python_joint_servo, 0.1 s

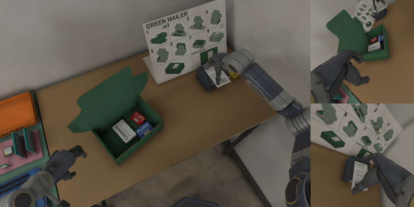R joints 60 68 -67 79 39 -77 37, 588 -433 122, -2 -3 -100, 89 -46 0, 96, tips 15 -11 123, 24 105 124, 6 106 125, -10 41 66, -22 39 60. L joints 62 72 -75 80 102 -65 -47, 554 251 138, 11 -16 -98, -55 81 -19, 53, tips 15 -13 124, 24 -81 125, 6 -81 125, -10 -40 66, -21 -39 60. Torso joints 537. Base. Camera 268 109 883, 39 -26 -88, -56 -83 -1
right.servo_j([1.039, 1.187, -1.173, 1.371, 0.678, -1.350, 0.640])
right.gripper.move(0.096)
right.move_thumb(0.015, -0.011, 0.123)
right.move_index(0.024, 0.105, 0.124)
right.move_middle(0.006, 0.106, 0.125)
right.move_ring(-0.010, 0.041, 0.066)
right.move_little(-0.022, 0.039, 0.060)
left.servo_j([1.081, 1.249, -1.308, 1.388, 1.783, -1.137, -0.820])
left.gripper.move(0.053)
left.move_thumb(0.015, -0.013, 0.124)
left.move_index(0.024, -0.081, 0.125)
left.move_middle(0.006, -0.081, 0.125)
left.move_ring(-0.010, -0.040, 0.066)
left.move_little(-0.021, -0.039, 0.060)
torso.move(0.537)
base.move(0.000, 0.000, 0.000)

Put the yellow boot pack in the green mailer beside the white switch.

right.servo_j([1.030, 1.217, -1.142, 1.226, 0.592, -1.386, 0.805])
right.move_thumb(0.015, -0.012, 0.124)
right.move_index(0.024, 0.105, 0.125)
left.servo_j([1.080, 1.251, -1.307, 1.389, 1.783, -1.137, -0.819])
left.move_ring(-0.010, -0.040, 0.067)
